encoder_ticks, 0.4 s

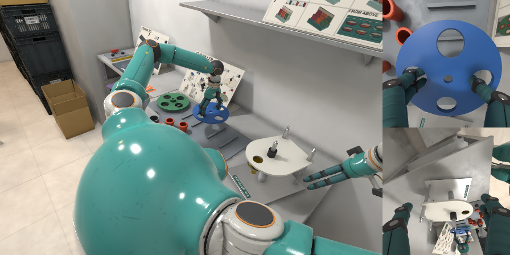R joints 81 90 -62 111 -63 71 58, 426 -256 251, 13 41 -90, -95 32 1, 126, tips 0 -75 146, 12 74 147, -12 74 147. L joints 99 70 -101 87 -74 73 28, 507 327 138, 0 1 -100, 100 -8 -1, 77, tips 0 49 145, 12 -45 147, -12 -44 146. Torso joints 487. Base. Camera -175 -291 748, 53 58 -62, 76 -64 4
2967,3072,1340,3315,1332,2851,2705,126,0,-75,146,12,74,147,-12,74,147,3180,2842,904,3035,1211,2876,2367,77,0,49,145,12,-45,147,-12,-44,146,487,0,0,2048

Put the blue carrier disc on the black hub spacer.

2968,3073,1340,3316,1332,2851,2705,126,0,-75,146,12,73,147,-12,74,147,3253,2769,924,3097,1232,2908,2479,62,0,11,137,12,-14,141,-12,-12,140,487,0,0,2048
